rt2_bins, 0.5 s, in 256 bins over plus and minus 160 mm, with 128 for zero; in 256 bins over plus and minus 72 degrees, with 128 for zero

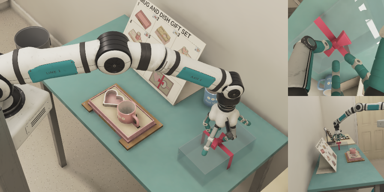R 445 -609 141, 0 0 -100, 44 90 0, 37, tips 0 -26 147, 112 -36 130, 16 21 146, -16 21 147, -109 -35 133. Base. Camera -552 -773 1402, 61 29 -74, 44 -90 1

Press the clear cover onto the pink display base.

0 128 127 111 128 128 128 195 128 128 128 128 128 128 128 128 128 128 128 128 128 128 128 128 128 128
